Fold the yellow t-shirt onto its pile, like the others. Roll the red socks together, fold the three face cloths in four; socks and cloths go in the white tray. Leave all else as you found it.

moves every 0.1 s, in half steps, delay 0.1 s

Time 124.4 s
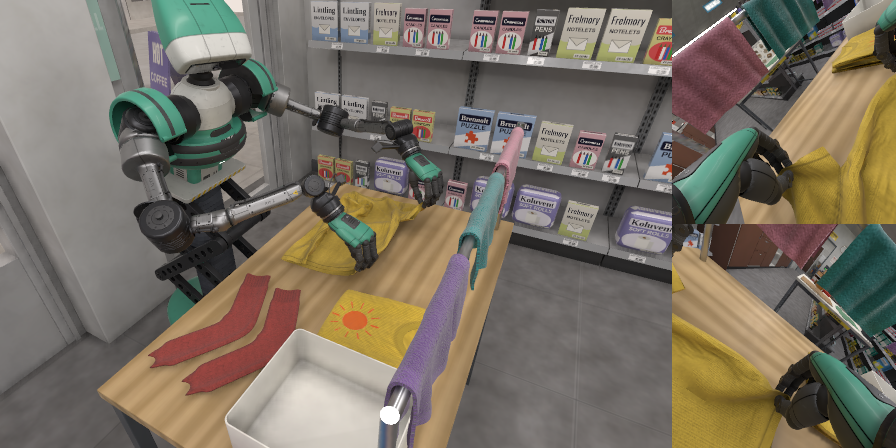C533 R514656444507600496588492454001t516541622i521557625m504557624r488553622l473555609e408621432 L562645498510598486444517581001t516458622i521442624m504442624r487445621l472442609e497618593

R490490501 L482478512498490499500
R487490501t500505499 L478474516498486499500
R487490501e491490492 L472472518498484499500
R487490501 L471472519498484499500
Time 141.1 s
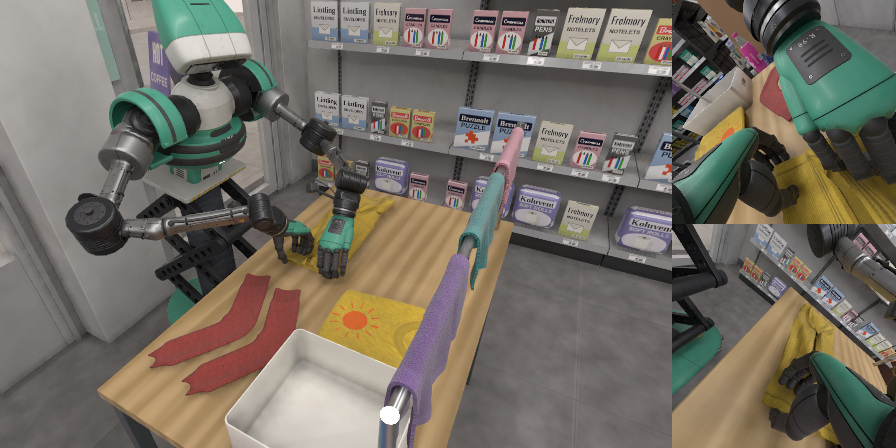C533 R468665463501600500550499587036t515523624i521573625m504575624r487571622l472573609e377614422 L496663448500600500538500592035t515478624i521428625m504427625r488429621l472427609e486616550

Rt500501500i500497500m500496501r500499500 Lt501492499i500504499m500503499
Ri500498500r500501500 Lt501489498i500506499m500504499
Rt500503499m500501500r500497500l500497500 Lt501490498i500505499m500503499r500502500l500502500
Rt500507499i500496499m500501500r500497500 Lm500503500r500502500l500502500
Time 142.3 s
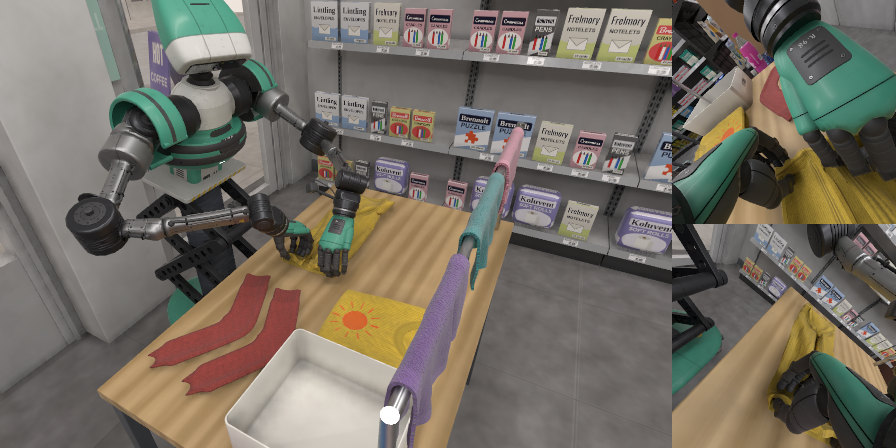C533 R468665463500600500550500587014t516537622i521563624m504569624r488565622l473567609e377614422 L496663448500600500538500592010t516463622i521438624m504436625r488438621l472437609e486616550

Rt500502500m500498500r500498500l500498500 Lt500497500
Ri500498500 Lt500498500m500502500
Rt500502500m500498500 Li500501500
Rr500499500l500499500 Lt500498499i500502500m500502500r500501500l500501500
Rt500502500i500498500m500498501r500498500l500499500
Rm500498501l500498500 Lt500498500r500502500l500502500
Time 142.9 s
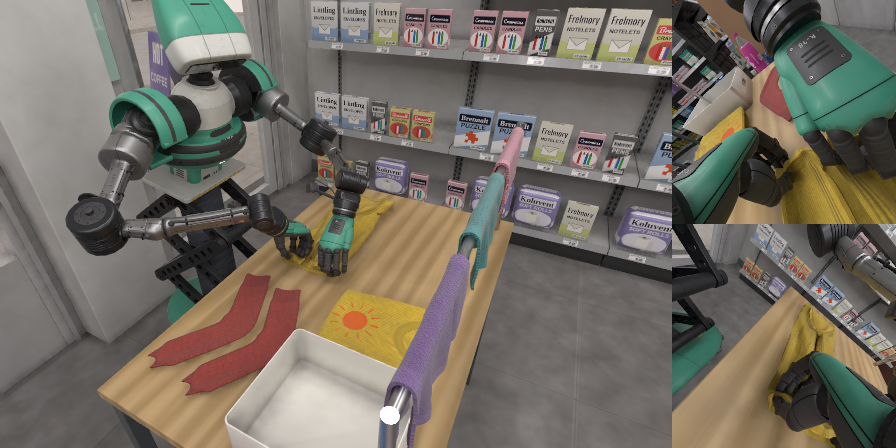C533 R468665463500600500550500587009t516540622i521560624m504567624r488563622l472565609e377614422 L496663448500600500538500592004t516460621i521441624m504439624r488441621l473439609e486616550

Rt500502500i500498500m500497501r500498500 Li500501500m500501500
Ri500498499m500497500r500498500l500498500 Lt500498500i500501500m500501500
Rt500502500r500498500l500498500 Li500502500m500502500r499501500l500501500
Ri500497500m500498500r500498500l500498500 Lt500497500i500503500r499501500
Rt500502499i500498500 Lm500502500l500501500
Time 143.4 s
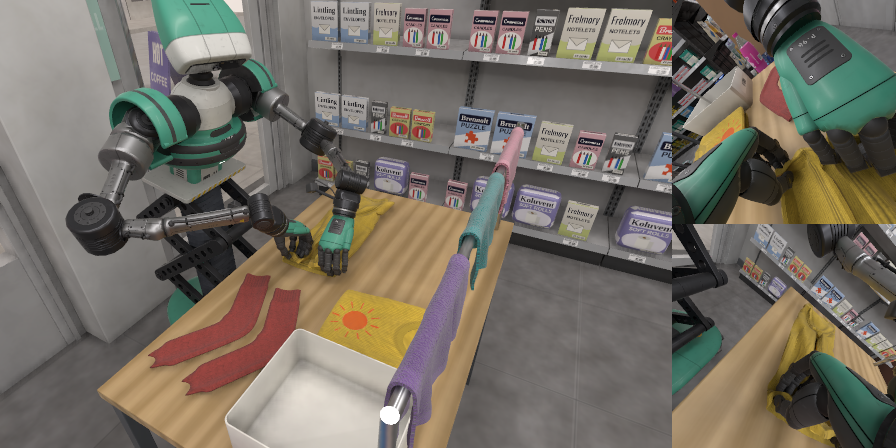C533 R468665463500600500550500587004t516542622i521558624m504564624r488559622l472561609e377614422 L496663448500600500538500592002t516459622i521442624m504441624r487443621l473442609e486616550

R498500499m500498500l500499500 L500498500t500497499m500502499r500502500l500502500
R498496499t500503499i500498499m500498500r500499500l500499500 L500496500t500496499i499504499m500503500r500503500l500502500
R498492499 L500490500l500502500
R500488500r500499500 L500486500
R501482503m500499500l500499500 L501482503500502500500t500495498i500504499m500503499l500501500
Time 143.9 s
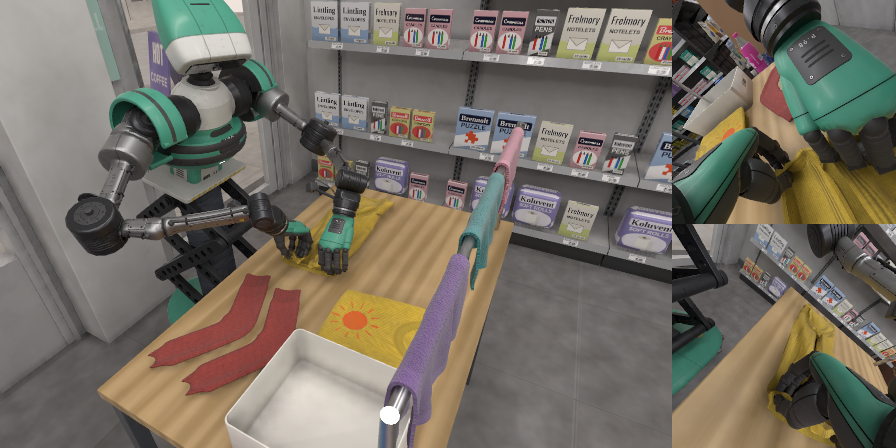C533 R468665463500600500550500587003t516542622i521557624m504563624r488558622l472560609e377613422 L496662448500600500538500592001t516459623i521443625m504442625r487446621l473444609e486616550

R504476505r500499500 L503478507t500494498i500505499r500501500l500501500
R505470510i500497499 L505470510l500501500
R507464514 L507464514l500501500
R508460517 L510460518m501503499l500501500
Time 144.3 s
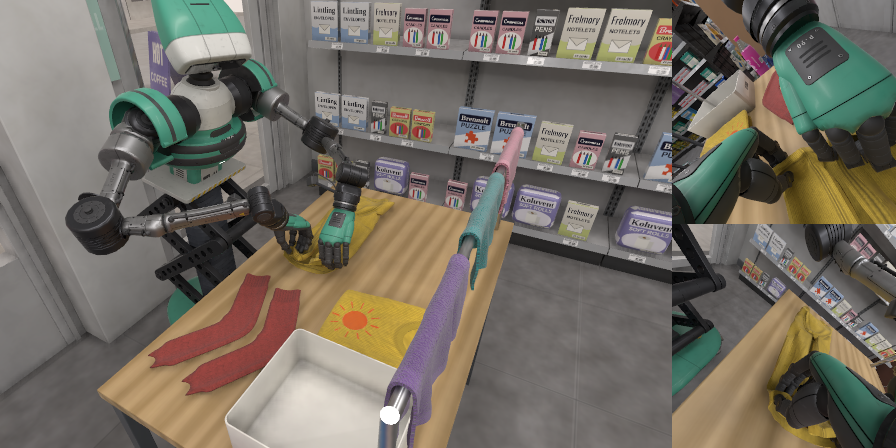C533 R468660464500600500550500587002t516542622i521558624m504562624r488557622l472559609e378613422 L497658449500600500539500592000t516459623i521443625m504443625r487447621l473445609e488614551

R509458520 L509458520500502500500i500505498r500501500
R509460520t500503499 L510460518
R510464518m500499500 L508464517
R507474512 L507474514
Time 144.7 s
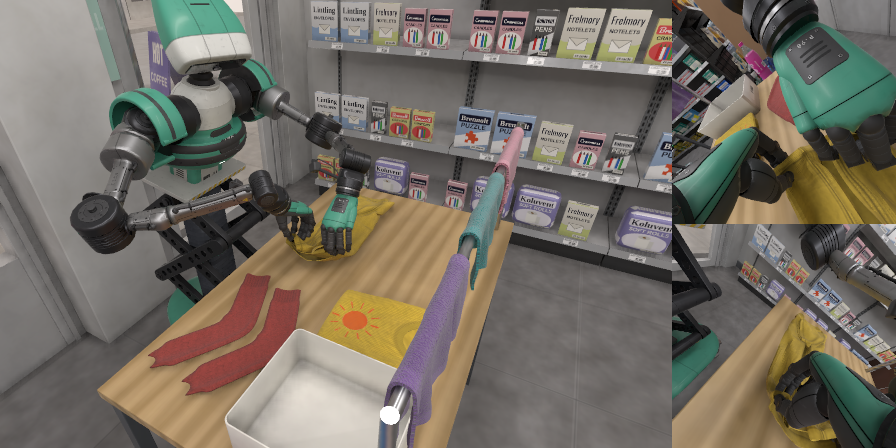C533 R470652468500600500550500587002t516542622i521557624m504562624r488557622l472559609e381612422 L499650453500600500540500592000t516459623i521444625m505444625r487448621l473446609e491612554

R505482510 L503482509
R501490506 L502490504
hold
hold
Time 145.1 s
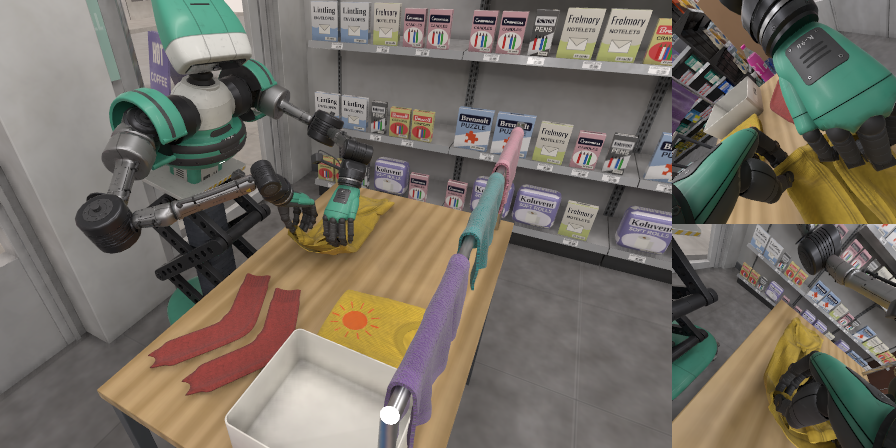C533 R471648470500600500550500587002t516542622i521557624m504561624r488557622l472559609e384612422 L500645455500600500540500592000t516459623i521444625m505444625r487448621l473446609e492611556

hold
R500500500
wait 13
R501492506 L503492507500502500500
R507484512 L506484513
R512474522 L512474522
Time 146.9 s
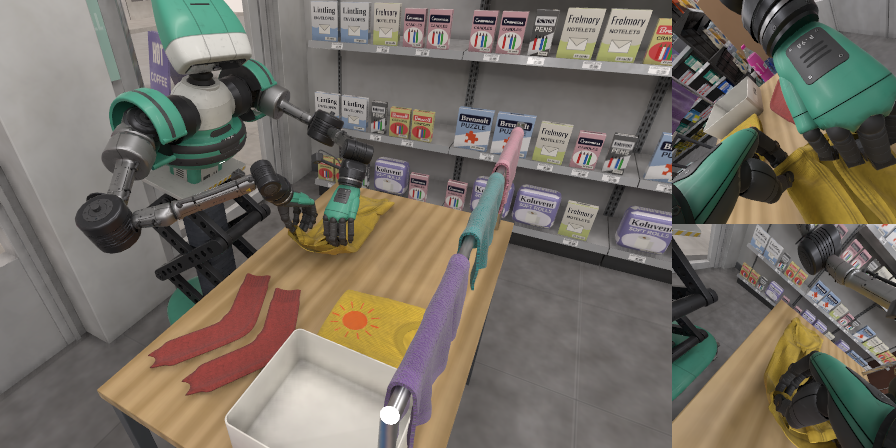C533 R471648470500600500550500587002t516542622i521557624m504561624r488557622l472559609e384612422 L500645455500600500540500592000t516459623i521444625m505444625r487448621l473446609e492611556

R515466531 L515466529500502500500
R519458541 L521456537e519482529
R521454545 L522452543500504500500e521480535
R525454547e549490508 L526456548
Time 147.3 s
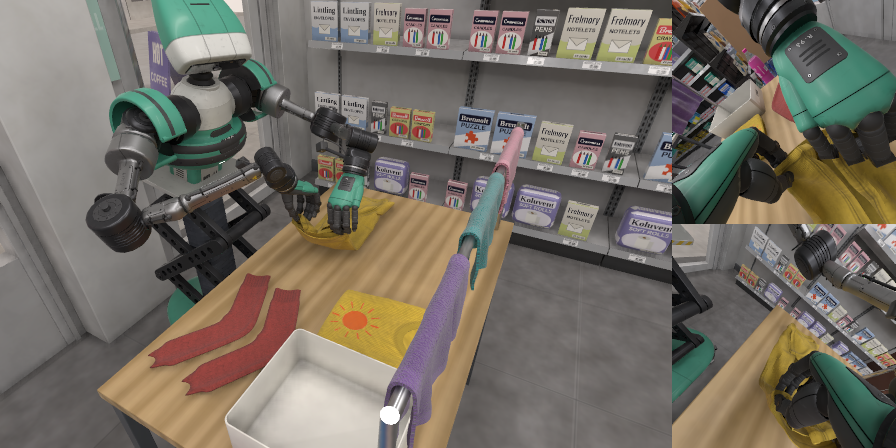C533 R475641475500600500550500587002t516542622i521557624m504561624r488557622l472559609e390612422 L503639461500600500541500591000t516459623i521444625m505444625r487448621l473446609e495609560

R525458547 L526460548
R525466547 L525466547500502500500
R522478547 L523476546
R522486543 L522486543
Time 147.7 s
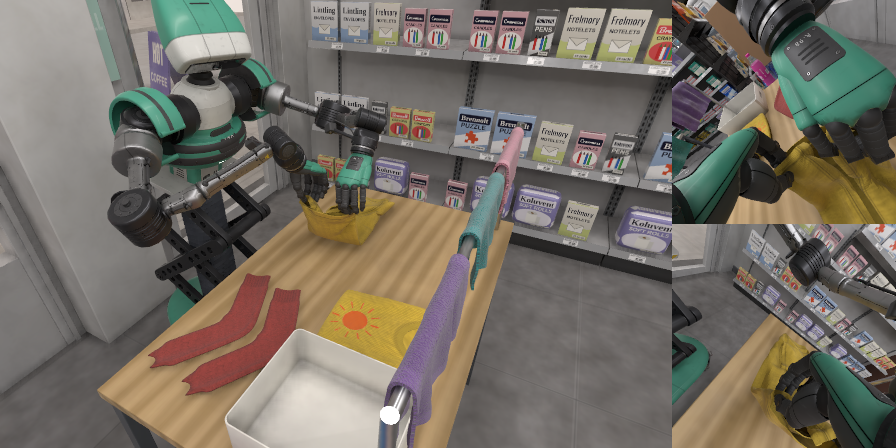C533 R480633485500600500550500587002t516542622i521557624m504561624r488557622l472559609e400610424 L508630470500600500543500590000t516459623i521444625m505444625r487448621l473446609e498606567

R522492540 L522494540499500502500
R520494539498500499500 L522496540
R521496542497500501500 L521496542499500502500
R522496543496500502500 L521496542496500502500
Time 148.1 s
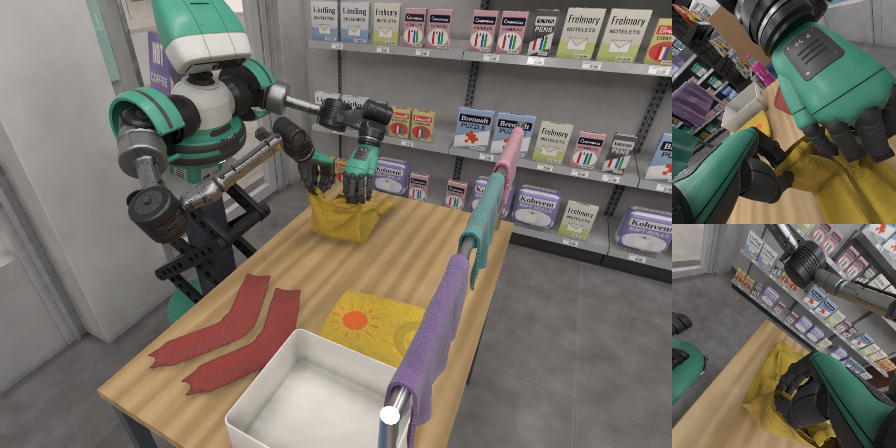C533 R484631493500600499550501587002t516542622i521557624m504561624r488557622l472559609e409610428 L513629479500600499543501590000t516459623i521444625m505444625r487448621l473446609e500607574

R522496543496500502500 L521498542495500504500
R521498542494500501500 L522498543495500504500
R521496542494500501500 L522496543496500502500
R521498542495500504500 L521498542496500502500
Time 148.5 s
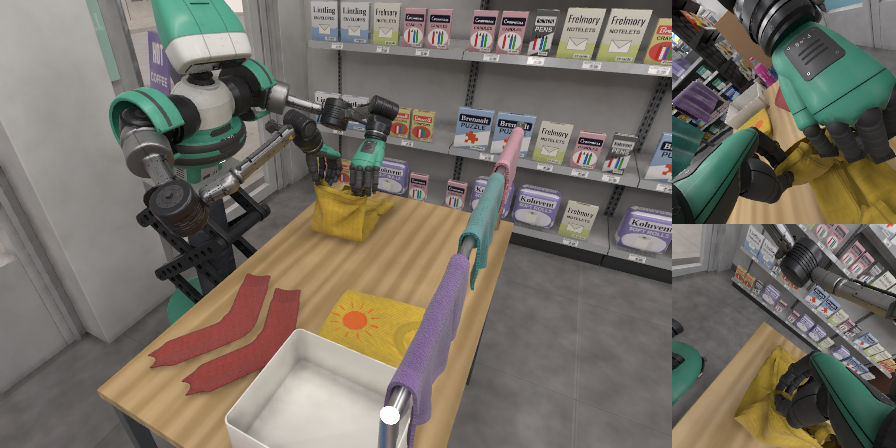C533 R489631502498600496550504587002t516542622i521557624m504561624r488557622l472559609e418609433 L517628487498600496543505590000t516459623i521444625m505444625r487448621l473446609e501608582

R521498542495500504500 L522498540493500503500
R519500541493500503500e538484527 L520500539
R520498539494500501500 L518500538495500504500
R518500538496500502500 L518500538495500504500
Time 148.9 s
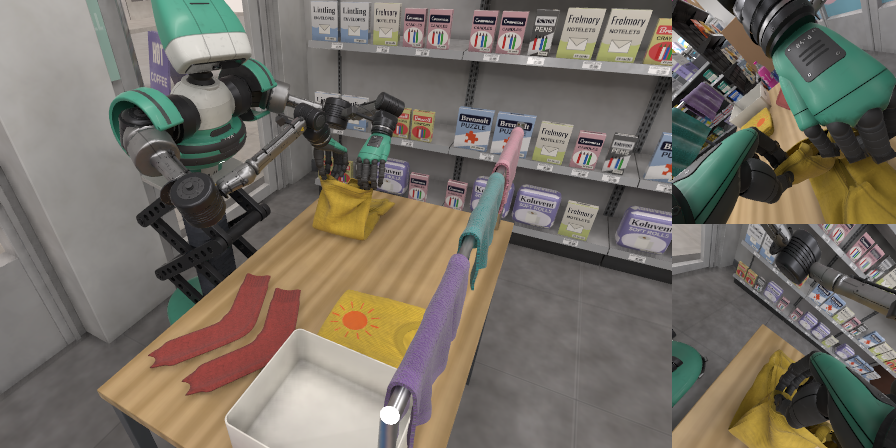C533 R493631510495600492549509587002t516542622i521557624m504561624r488557622l472559609e426607439 L521628495496600492543509590000t516459623i521444625m505444625r487448621l473446609e500610589

R518504538496500502500 L518504538493500503500e499502535
R518508538494500501500 L518508538494500501500
R519510536494500501500 L519512536496500502500
R519514536493500503500 L519514536495500504500
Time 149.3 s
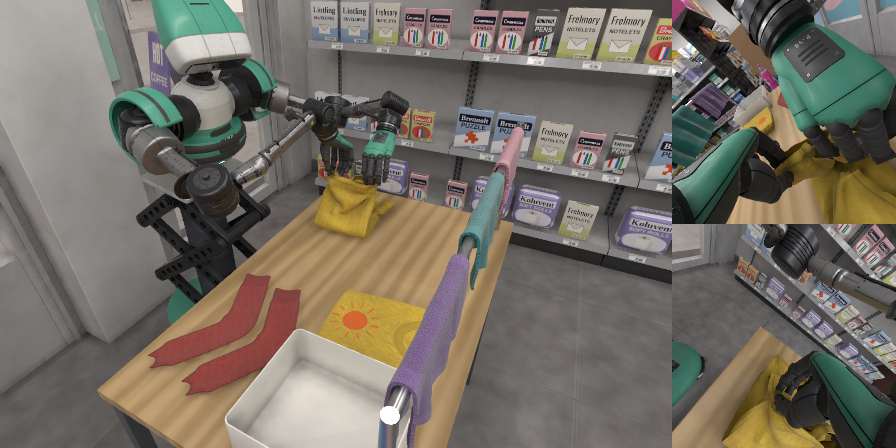C533 R497631517494599489549513586002t516542622i521557624m504561624r488557622l472559609e433606445 L525629503495599488543513589000t516459623i521444625m505444625r487448621l473446609e500611596

R518518535495500504500 L519518536493500503500
R518520535495500504500 L518520535493500503500
R518522535494500501500 L516524534495500504500
R516524534494500501500 L516524534495500504500
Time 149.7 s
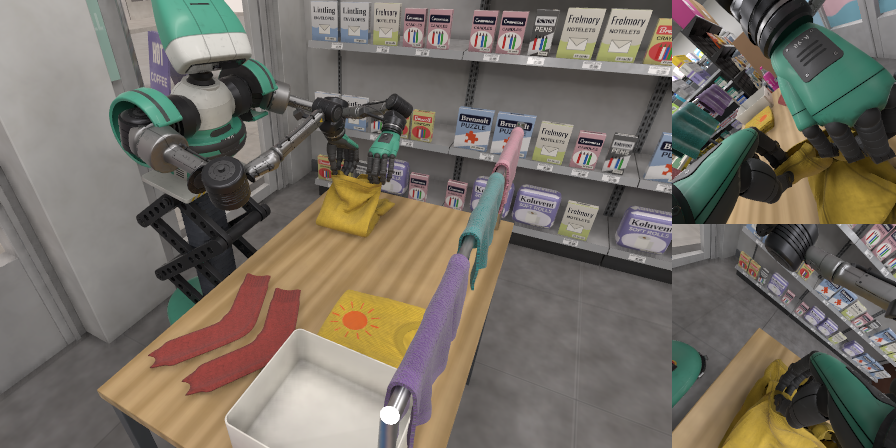C533 R500635524491598485549518586002t516542622i521557624m504561624r488557622l472559609e439605452 L529632510492598484543518589000t516459623i521444625m505444625r487448621l473446609e498613601

R515524531493500503500 L514524533493500503500
R515524529493500503500 L514524530493500503500
R515522529494500501500 L513524528493500503500
R514526526496500502500 L514526526496500502500
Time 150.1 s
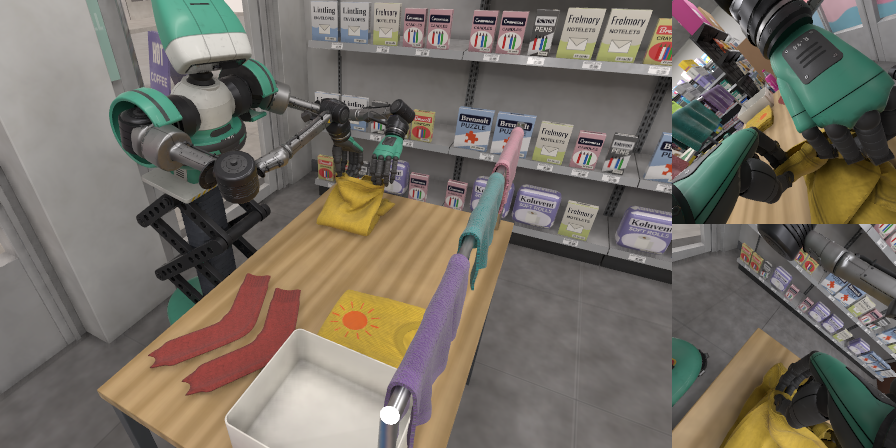C533 R504640531489597480548523585002t516542622i521557624m504561624r488557622l472559609e443605459 L532637516490597479542523588000t516459623i521443625m505444625r487448621l473446609e496616606

R513528525495500504500e515494531 L513528525494500501500
R513532525493500503500e515486531 L513532525493500503500
R513534528493500503500e515478531 L513536528493500503500
R512536526493500503500e515478531 L512536526493500503500
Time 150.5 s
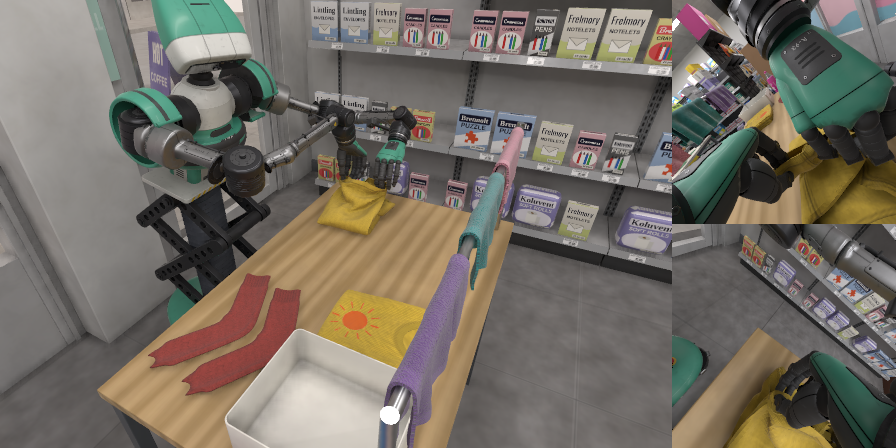C533 R506646536486596476547527584002t516542622i521557624m504561624r488557622l472559609e446604466 L535643521489596475542527587000t516459623i521443625m505444625r487448621l473446609e494618609

R512536522493500503500e514482530 L511538524493500503500
R511534519494500501500e511492531 L510534521493500503500
R510528518496502502500 L508530517495500504500
R506522513 L504520512
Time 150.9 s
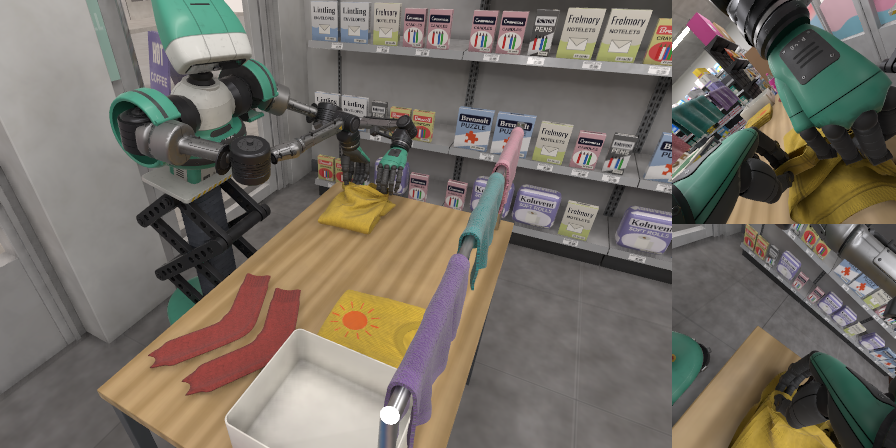C533 R509653540484595472547532582002t516542622i521557624m504561624r488557622l472559609e449600472 L537650526486595471541532585000t516459623i521443625m505444625r487448621l473446609e493621610

R502514508499500502500 L503514507499500502500
R501506503 L501506503
hold
R500500500
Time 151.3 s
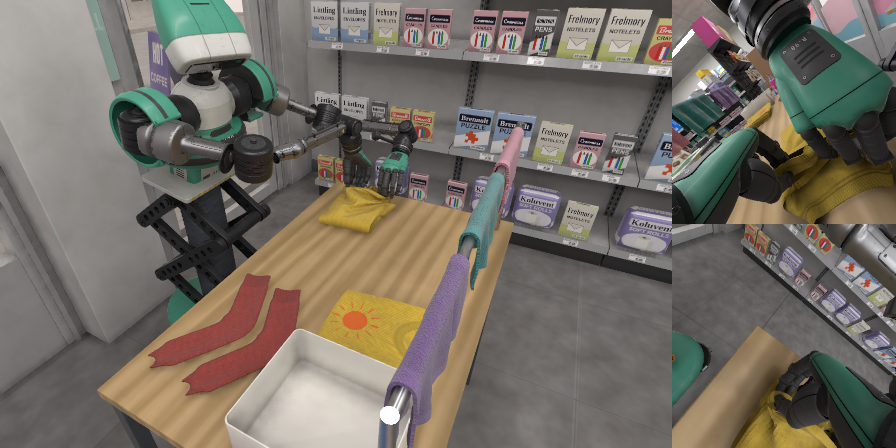C533 R510656542483594471547534582002t516542622i521557624m504561624r488557622l472559609e450601476 L538654527485594469540534585000t516459623i521443625m505444625r487448621l473446609e492622610

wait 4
R501500503 L502500504
R503502507 L505502508
R506506513 L507506512
R507508514 L507508514
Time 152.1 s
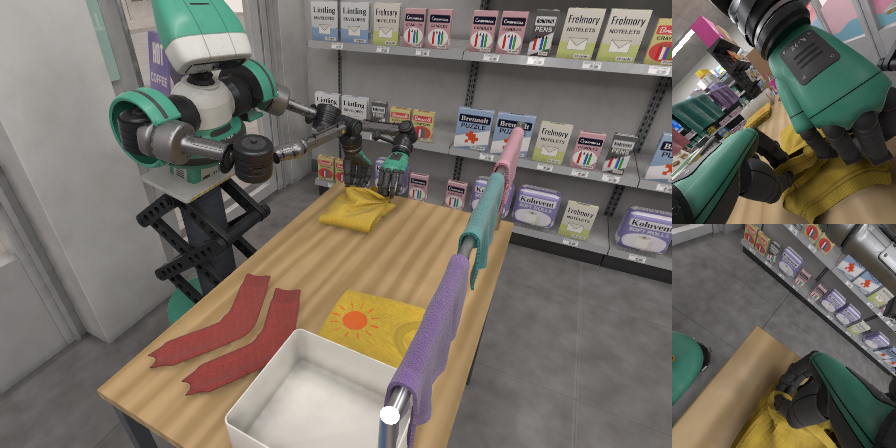C533 R510657543483594471547534582002t516542622i521557624m504561624r488557622l472559609e450601477 L539654528485594469541534585000t516459623i521443625m505444625r487448621l473446609e492622611

R506506513l500499500 L507506512
R506504509 L506504509
Lt500496499i500504499m500502499r500498500l500499500
Lt499503501i500499500m499498500r500494500l500494500
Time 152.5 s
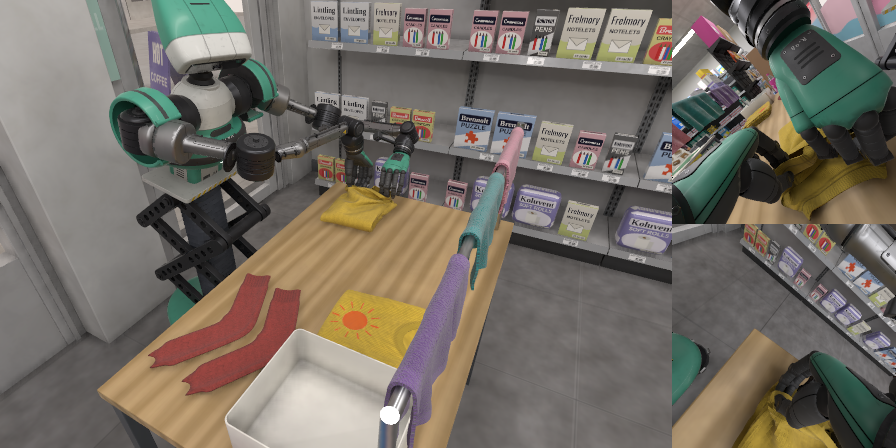C533 R511658545483594471547534582002t516542622i521557624m504561624r488557622l472558609e450602480 L540656530485594469540534585000t516459623i521443625m505444625r487448621l473446609e492622611

Rt499500500i499498500r500501500l500501500 Lt499508501i500496500m499496500r500492500l500492500
Rt499495502i500501501m500500501r500503500l500504500 Lt499509501m500495500r500492500
Rt499491502i500503501r500504500l500505500 Ll500496500
Rt499489502i500506501m500502501r500506500l500506500 Lt500504501i500497501m500497501r500496500l500496500
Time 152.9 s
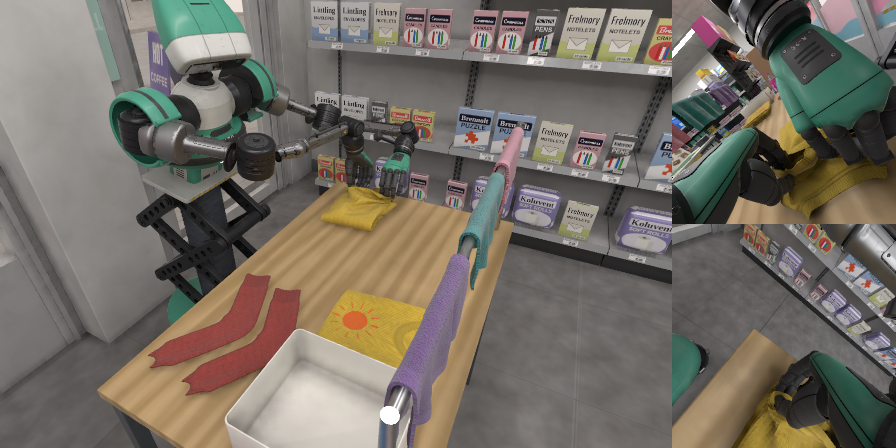C533 R512658546483594471547534582003t516541622i521557624m504561625r488558622l472559609e450602480 L540656531485594469540534585009t515465624i521441625m504440625r487441621l473439609e492622611

Rm500503500r500505500l500505500 Lt500503500i500496500m500497500r500496500l500496500
Ri500504500 Li500497500
Ll500498500
Rt500498500i500502500m500502500r500502500l501502500 Lt500503500i500498500m500497500r500498500l500497500
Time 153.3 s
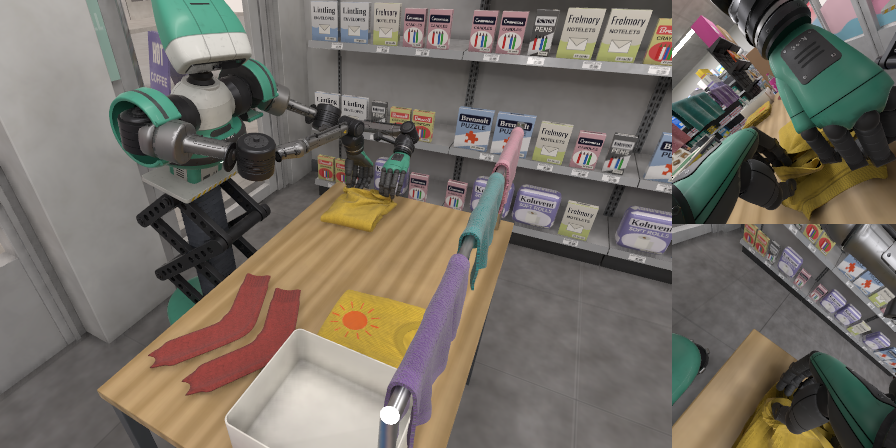C533 R512658546483594471547534582017t515531624i521563625m504563625r488564622l472566609e450602480 L540656531485594469540534585018t515469624i521437625m504437625r487436621l473434609e492622611

Rt500496500i500503500m500503500r500503500l501503500 Lt500504500i500497500m500496500r500497500l500496500
Rm500503500l500503500 Li500497500l500497500
Ri500502500
R499500502t500497500i500503500m500502500r500502500l500502500 Lt500503500i500497500m500497500r500497500l500497500
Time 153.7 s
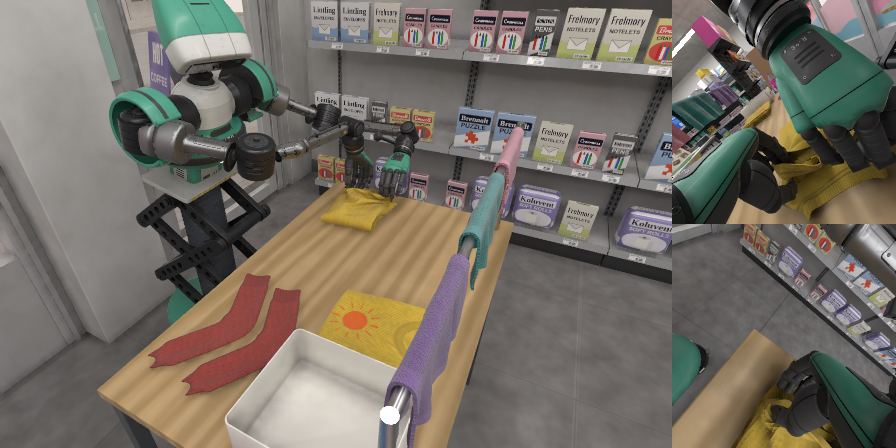C533 R512658546483594471547534582024t515527624i521566625m504567625r488567622l473569609e450602480 L540656531485594469540534585025t515473624i521434625m504433625r487433621l472431609e492622611

Rt500496500i500504500m500503500r500504500l500504500 Lt500503500i500496500r500497500l500497500
Rm500503500l500503500 Li500497500l500497500
Rr500502500
R498498499t501498500i500502500m500503500r500502500l500502500 L499498502t500503500i500498500m500498500r500498500l500498500
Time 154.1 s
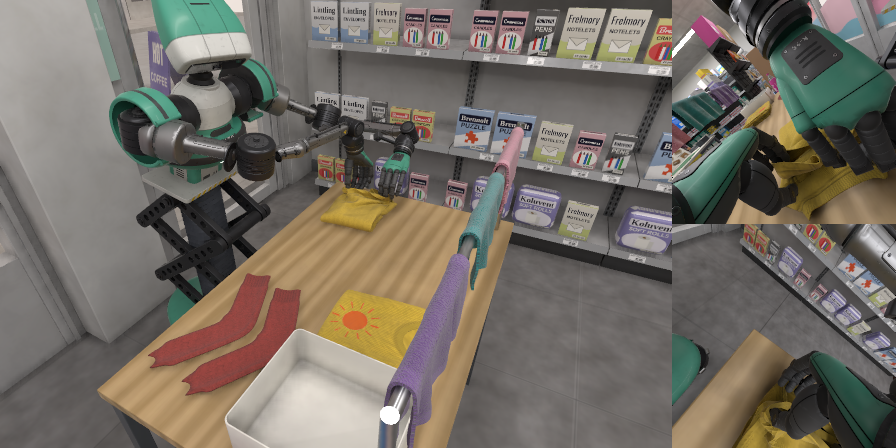C533 R511658546483594471547534582031t514524624i521570625m504570625r487571622l472572609e450602481 L540656531485594469540534585031t515476624i521430625m504430625r487430621l472427609e492622611

R500492500m500502500 L501494503
R500486500501502498500t500497500i500503500m500503500r500503500l500503500 L501486503501502498500t500503500i500497500m500497500r501497500l500497500
R501476503504504498500 L503476502504504498500
R501470503505504496500t500497500i500503500m500503500r500503500l500503500 L505468503507506497500t501503500i500497500m500497500r500497500l500497500
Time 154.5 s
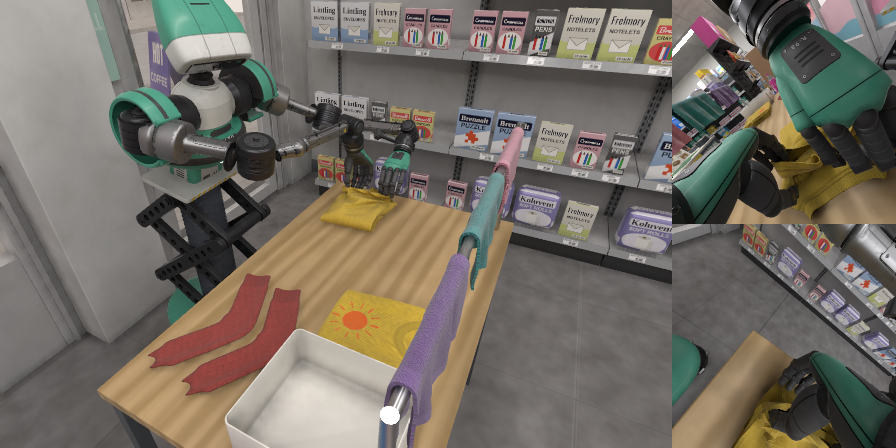C533 R512657546483594471548533581036t515521624i521573625m504573625r487573622l472575609e450601480 L540654531486594470541533585036t514479624i521427625m504428625r487427621l472425609e492621611

R500464504508504495500e500478481 L507464504508506495500m500497500
R498462503509506494500t500497500i500502500m500502500r500502500l500503500e502468475 L507462504508506495500t500503500i500497500m500497500r500497500l500497500
R497464501508506495500t500497500i500502500m500502500r500502500e499472476 L505464503508506495500t500503500m500497500
R497470501508508495500t500497500i500502500m500502500r500502500l500503500e497486479 L503468502509506497500t500503500i500497500r500497500l500497500
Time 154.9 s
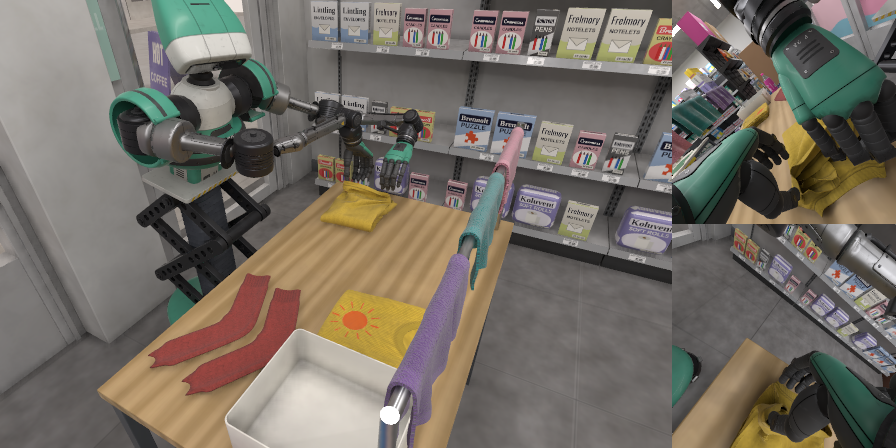C533 R512650547486596477552527581041t515519624i521575625m504575625r487576622l472578609e450597476 L542647532487596475546528585042t515482624i521424625m504424625r487424621l472422609e494618609

R497476498508510495500i500502500m500502500r500502500e495494475 L504474500508508495500m500498500
R493480493508514495500t500498500i500502500m500502500r500502500l500502500e492496469 L504480498508510495500t500502500i500498500m500498500r500498500l500498500
R488484485509518494500r500502500 L505484496509512494500
R484482480509522494500t500498500i500502500m500502500r500502500l500502500 L505482496509514494500t500502500i500498500m500498500r500498500l500498500
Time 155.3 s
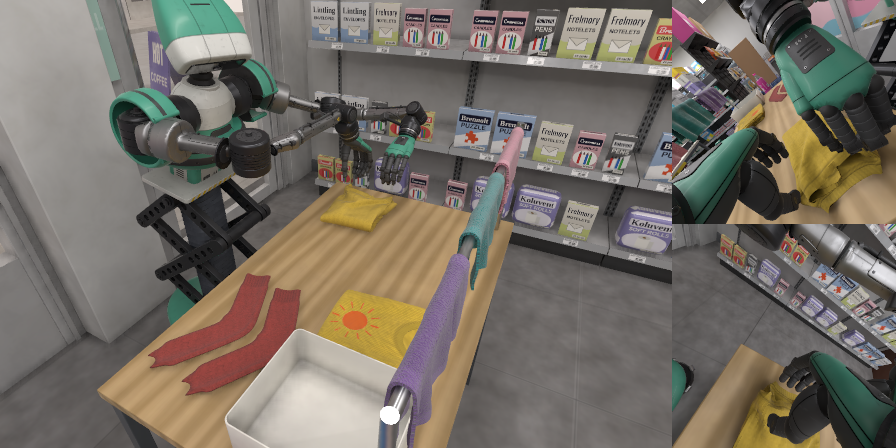C533 R511645546487598483559521578046t515516624i521578625m504578625r487578622l472580609e449595471 L543642532489598482551522583047t515484624i521422625m504422625r488422621l472419609e497615607

R479484474509526494500 L505484496509518494500
R476484470509530494500t500498500i500502500m500502500r500502500l500502500 L505484496509518494500t500502500i500498500m500498500r500498500l500498500
R473486468508532491500 L506486494510520492500
R472486465505532492500t500498500i500502500m500502500r500502500l500502500 L505484496510520492500t500502500i500498500m500498500r500498500l500498500
